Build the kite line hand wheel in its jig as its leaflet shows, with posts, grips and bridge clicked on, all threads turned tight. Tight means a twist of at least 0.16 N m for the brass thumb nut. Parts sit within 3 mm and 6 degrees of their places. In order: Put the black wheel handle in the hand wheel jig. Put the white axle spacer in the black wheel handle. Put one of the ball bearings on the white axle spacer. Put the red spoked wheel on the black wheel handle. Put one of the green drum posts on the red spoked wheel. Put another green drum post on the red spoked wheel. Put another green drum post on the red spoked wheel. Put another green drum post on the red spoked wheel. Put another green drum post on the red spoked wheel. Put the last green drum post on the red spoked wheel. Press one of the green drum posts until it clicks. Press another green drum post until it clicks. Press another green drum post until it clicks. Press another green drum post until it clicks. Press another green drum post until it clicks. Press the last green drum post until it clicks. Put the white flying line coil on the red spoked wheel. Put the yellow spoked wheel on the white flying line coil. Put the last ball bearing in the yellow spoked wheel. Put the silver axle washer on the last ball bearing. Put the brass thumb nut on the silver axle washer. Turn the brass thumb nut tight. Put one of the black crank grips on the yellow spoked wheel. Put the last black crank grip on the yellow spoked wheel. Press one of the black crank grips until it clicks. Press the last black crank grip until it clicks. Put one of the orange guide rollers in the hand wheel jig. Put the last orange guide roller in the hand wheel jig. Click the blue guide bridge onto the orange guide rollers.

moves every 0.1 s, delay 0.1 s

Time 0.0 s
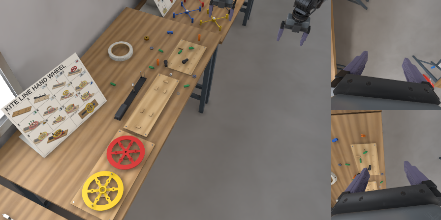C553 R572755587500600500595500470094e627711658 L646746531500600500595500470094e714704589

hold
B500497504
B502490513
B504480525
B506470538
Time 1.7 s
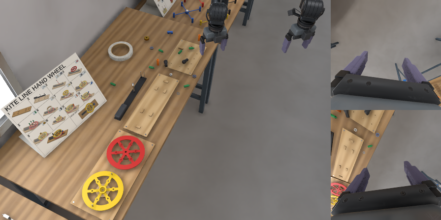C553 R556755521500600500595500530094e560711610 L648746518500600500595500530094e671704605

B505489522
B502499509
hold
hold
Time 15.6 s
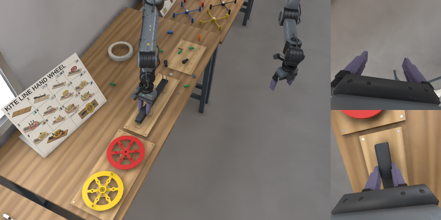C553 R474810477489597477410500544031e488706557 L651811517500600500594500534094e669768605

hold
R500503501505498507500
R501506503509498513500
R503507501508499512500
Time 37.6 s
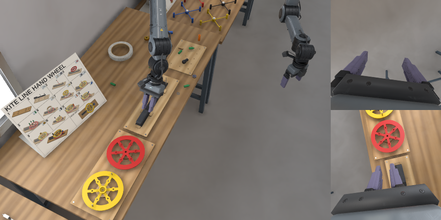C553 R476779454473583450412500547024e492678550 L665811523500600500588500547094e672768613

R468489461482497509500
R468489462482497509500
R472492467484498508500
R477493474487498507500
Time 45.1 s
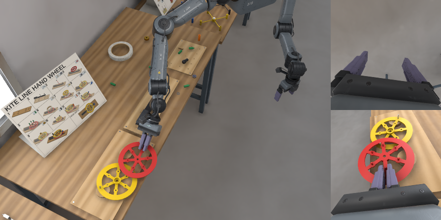C553 R475812425467564430410500543011e497732541 L666840523500600500588500547094e672798613

R514500511
R514500511
R514500511
R513500510
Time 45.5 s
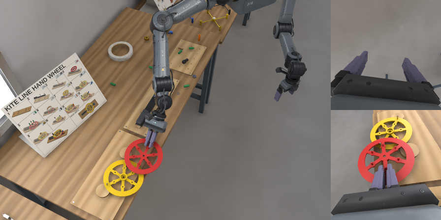C553 R482812430467564430410500543011e495728543 L665840523500600500588500547094e672798613

R508500504501500500500
R504498498
R502491497
R500484499
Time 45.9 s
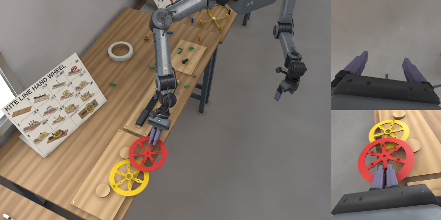C553 R485811431467564431410500543011e495726544 L666840523500600500588500547094e672798613

R499481500
R500482499
R500489499
hold
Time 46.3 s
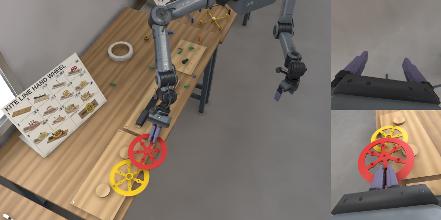C553 R485804431467564431410500543011e494722545 L665840523500600500588500547094e672798613

hold
hold
R500488500
R500475500
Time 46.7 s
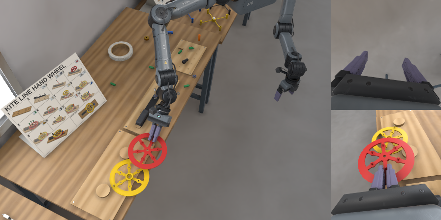C553 R485802431467564431409500542011e494721545 L666840523500600500588500547094e672798613

R499467500
R500466500
R500478500
R500493500
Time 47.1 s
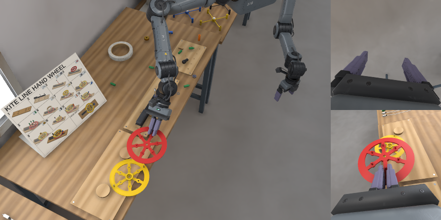C553 R485789431467564431409500543011e492714547 L665840523500600500588500547094e672798613

hold
hold
B500500499
R500500499 B500500489
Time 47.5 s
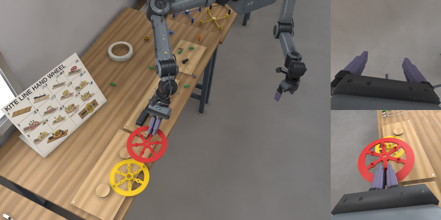C553 R484789431467564431410500543011e492714548 L665840523500600500588500547094e672798613

B500500472
B500500458
B500500455
B500500464
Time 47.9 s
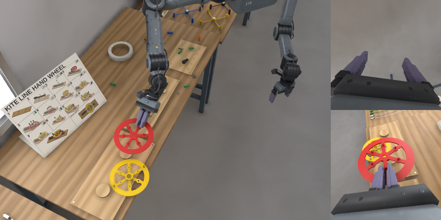C553 R464789446460564435415500552011e484714561 L653840519500600500593500537094e670798607

B500500481
hold
hold
hold
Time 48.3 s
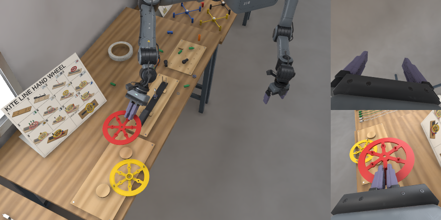C553 R458789451458564436416500555011e482714566 L650840517500600500594500534094e669798605

hold
hold
hold
hold
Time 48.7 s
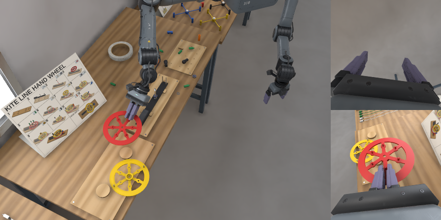C553 R458789451458564436416500555011e482714566 L650840517500600500594500534094e669798605

R506500512499493500500
R512501526499486501500
R516503538499480501500
R520504544499476500500
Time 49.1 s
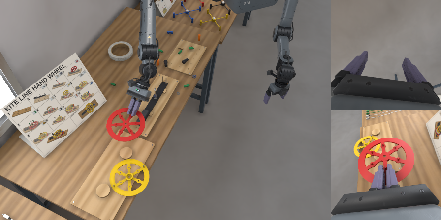C553 R462790461469563429408499539011e482700572 L650840517500600500594500534094e669798605

R521503547499475500500
R521503547498475500500
R521503547498475500500
R521503547498475500500
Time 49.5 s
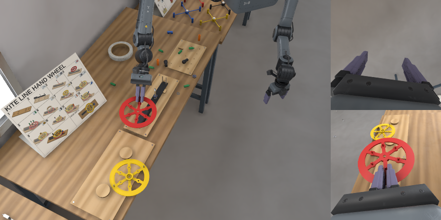C553 R472791481497561421400499503011e485687580 L650840517500600500594500534094e669798605

R521502546498475499500
R522502546498474499500
R522503546498474499500
R520503545498475499500
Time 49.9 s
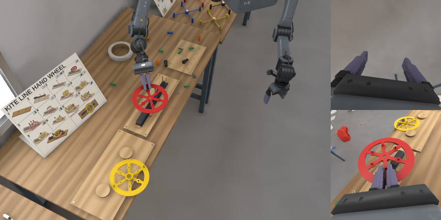C553 R481792501527559424406500466011e485684583 L650840517500600500594500534094e669798605

R518503540499478499500e498503504
R515502532499483499500
R509502518499490499500
R503503506500496500500
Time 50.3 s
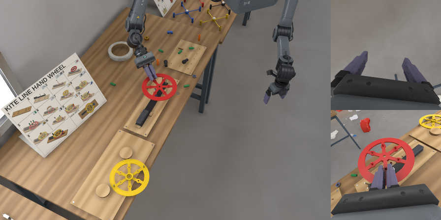C553 R487793515546558432417500444011e485685584 L650840517500600500594500534094e669798605

hold
hold
hold
R487502498500500499500
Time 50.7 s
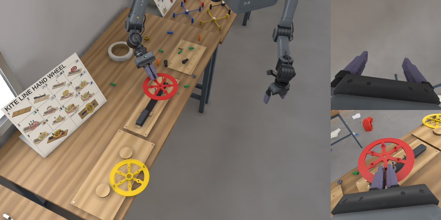C553 R487793515546558433418500443011e484686583 L650840517500600500594500534094e669798605

R476504497499500499500
R482504497
R494504499
R500505500
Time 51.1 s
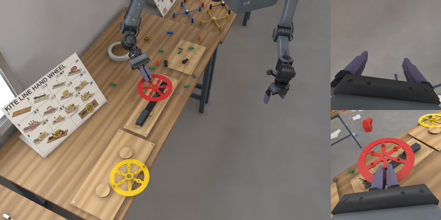C553 R480795514547557433418500443011e482691583 L650840517500600500594500534094e669798605

R501505500
R500505500
R499505500
R500505500
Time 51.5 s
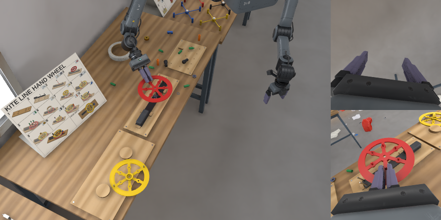C553 R480797514547557433418500443011e482692582 L650840517500600500594500534094e669798605

R500507500
R500514500
R500520500
R500523500
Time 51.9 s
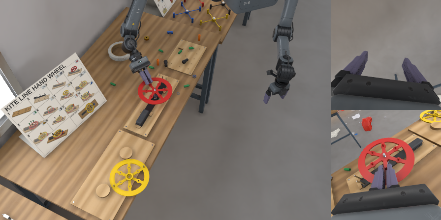C553 R480803514547557433418500443011e481698581 L650840517500600500594500534094e669798605

R501523500
R501516500
R499508500
R499504500
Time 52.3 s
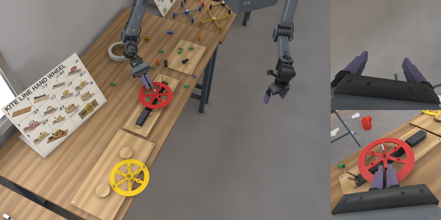C553 R480810514547557432418500443011e480704578 L650840517500600500594500534094e669798605

R500503500
R500503500
R500502500
R500502500
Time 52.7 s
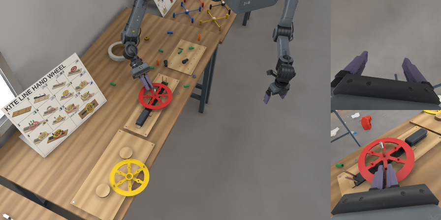C553 R480811514547557432418500443011e480705578 L650840517500600500594500534094e669798605

hold
hold
hold
R500501500501500500510
R500501500501500500509
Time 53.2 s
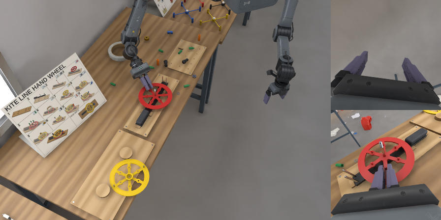C553 R480812514547557432418500443011e480705578 L650840517500600500594500534094e669798605

hold
hold
hold
hold
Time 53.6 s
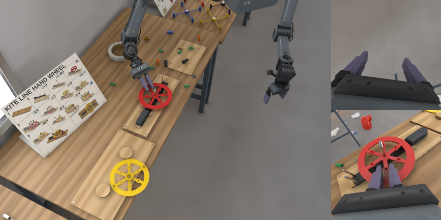C553 R480812514547557433418500443020e480705578 L650840517500600500594500534094e669798605

R500491501
R500475501
R499471507505497504500
R499481518513493510500
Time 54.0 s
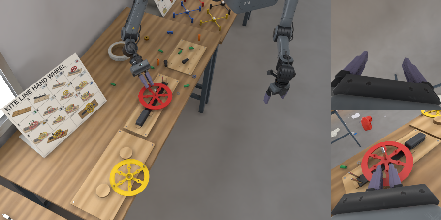C553 R480804516546560435419500442020e481696580 L650840517500600500594500534094e669798605

R500492525518490514500
R501500527519489516500
R501505528519489517500
R501506529518489518500
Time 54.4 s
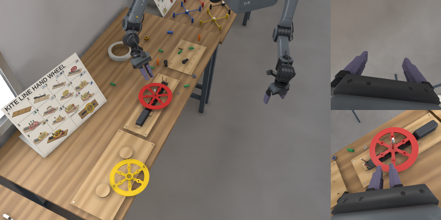C553 R480803527537585462429499430020e491678574 L650840517500600500594500534094e669798605

R500505529518489518500
R500505528517489519500
R500506528516489520500
R500506529515489521500
